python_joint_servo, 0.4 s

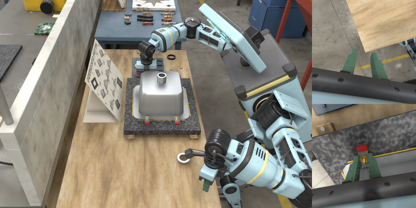R joints 134 48 -108 87 -80 79 127, 579 -311 73, 0 5 -100, -100 1 0, 19. L joints 148 92 -95 116 99 -108 -6, 371 486 190, 0 0 -100, -53 -85 0, 31. Torso joints 318. Base. Camera 608 1119 1076, -5 -77 -63, -100 4 3
right.servo_j([2.335, 0.841, -1.887, 1.521, -1.395, 1.374, 2.219])
right.gripper.move(0.019)
left.servo_j([2.580, 1.605, -1.652, 2.031, 1.719, -1.889, -0.105])
left.gripper.move(0.031)
torso.move(0.318)
base.move(0.000, 0.000, 0.000)

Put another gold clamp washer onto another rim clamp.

right.gripper.move(0.034)
